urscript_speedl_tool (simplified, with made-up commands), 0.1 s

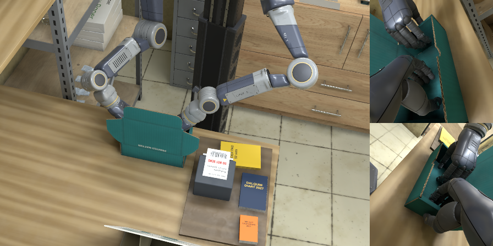R -111 1292 1124, 0 100 -7, 97 -2 -25, 17, tips 15 33 123, 20 65 125, 5 66 125, -12 66 121, -28 62 109. L 28 1307 1088, 0 99 -10, 100 1 7, 39, tips 13 -20 124, 20 -74 125, 4 -73 125, -12 -75 122, -27 -76 109. Base. Camera 2174, 5 74 67, 100 -6 0

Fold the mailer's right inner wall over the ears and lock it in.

right: speedl(in_tool([0.001, -0.006, -0.004, 0.00, 0.00, 0.00]), a=5)
right: rq_move(255)
right: set_thumb([-0.001, 0.015, 0.001])
right: set_index([0.006, -0.019, 0.002])
right: set_middle([-0.003, -0.027, -0.007])
right: set_ring([0.000, 0.000, 0.000])
right: set_little([-0.001, -0.015, 0.000])
left: speedl(in_tool([0.000, 0.000, 0.000, 0.00, 0.00, 0.00]), a=5)
left: rq_move(191)
left: set_thumb([0.000, 0.000, 0.000])
left: set_index([0.000, 0.000, 0.000])
left: set_middle([0.000, 0.000, 0.000])
left: set_ring([0.000, 0.000, 0.000])
left: set_little([0.000, 0.000, 0.000])
set_base([0.000, 0.000, 0.00])
